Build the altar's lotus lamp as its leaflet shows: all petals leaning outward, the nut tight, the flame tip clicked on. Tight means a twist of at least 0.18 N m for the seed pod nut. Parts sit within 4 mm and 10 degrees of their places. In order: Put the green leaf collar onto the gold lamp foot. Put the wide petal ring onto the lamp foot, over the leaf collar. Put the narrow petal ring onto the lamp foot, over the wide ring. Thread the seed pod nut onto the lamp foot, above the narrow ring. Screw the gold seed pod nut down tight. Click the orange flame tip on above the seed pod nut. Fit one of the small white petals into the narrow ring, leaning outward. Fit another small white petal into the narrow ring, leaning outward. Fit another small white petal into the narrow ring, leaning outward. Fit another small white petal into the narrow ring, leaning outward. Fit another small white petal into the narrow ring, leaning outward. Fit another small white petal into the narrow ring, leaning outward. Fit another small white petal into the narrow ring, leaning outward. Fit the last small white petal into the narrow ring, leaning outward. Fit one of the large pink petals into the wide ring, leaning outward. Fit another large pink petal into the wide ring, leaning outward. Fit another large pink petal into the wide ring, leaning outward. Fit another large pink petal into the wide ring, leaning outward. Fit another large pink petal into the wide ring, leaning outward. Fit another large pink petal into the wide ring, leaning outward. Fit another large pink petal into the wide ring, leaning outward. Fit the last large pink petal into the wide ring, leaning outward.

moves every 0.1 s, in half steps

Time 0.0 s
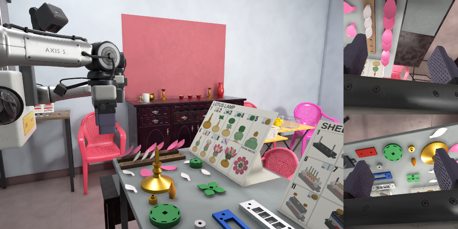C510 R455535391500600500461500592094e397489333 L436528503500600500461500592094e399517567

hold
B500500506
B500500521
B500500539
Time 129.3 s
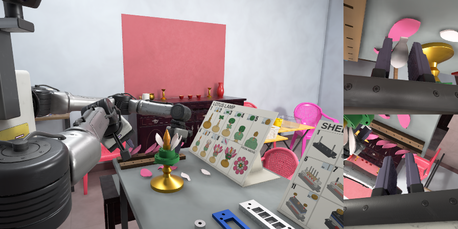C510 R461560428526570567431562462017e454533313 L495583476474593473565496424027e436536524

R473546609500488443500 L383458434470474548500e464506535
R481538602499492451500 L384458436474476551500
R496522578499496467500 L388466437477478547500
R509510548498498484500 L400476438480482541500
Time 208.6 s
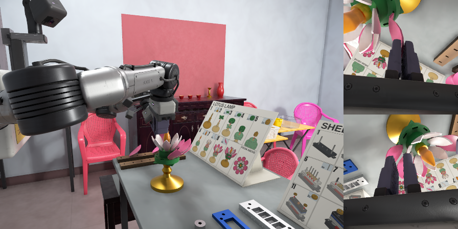C510 R490544419494596528464472589012e450509337 L488557459534590473461540583005e416540526

hold
hold
hold
L500502500497498504500
L500506500493498505500
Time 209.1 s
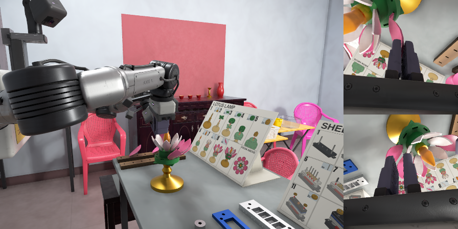C510 R490544419494596528464472589012e450509337 L488557459533590472460540582005e416540526

L502508500
L504508501
L506506501
L506506501
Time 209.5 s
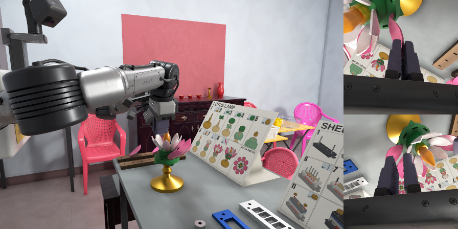C510 R490544419494596528464472589012e450509337 L488559459532590470459541581005e416541526

L502506500500500498500
L498506500503498496500
hold
L500500500500500498500
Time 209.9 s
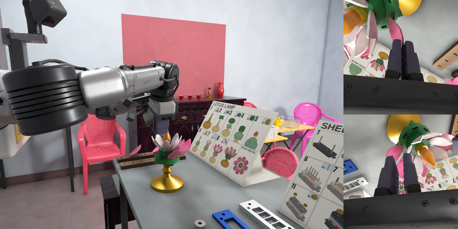C510 R490544419494596528464472589012e450509337 L488560459534590471459541581005e416542526

hold
hold
L496504499504500488500e496498514
L490508497507500481500
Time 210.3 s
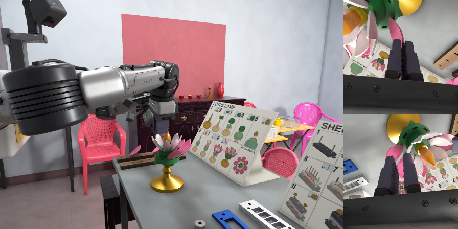C510 R490544419494596528464472589012e450509337 L488560458537589472461542582005e416542527

L492510497506500485500
L496508497503500492510
L498504500502500498508
hold
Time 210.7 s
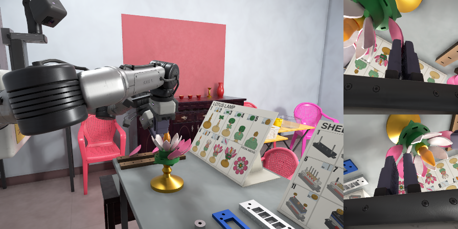C510 R490544419494596528464472589012e450509337 L487561458544586475464542583005e415543529

L500502500500500500500
hold
hold
L500498500
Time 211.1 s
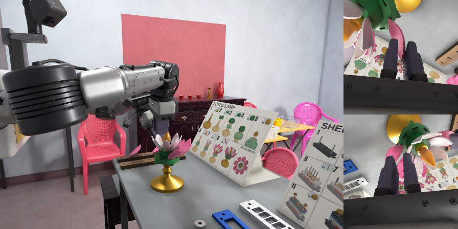C510 R490544419494596528464472589012e450509337 L487562458544586475464542583013e415543529

L496490501
R497500504498502502503 L489480506
R489504519495512507500 L477468519
R480508539490524513500e517484533 L464460535502500502500
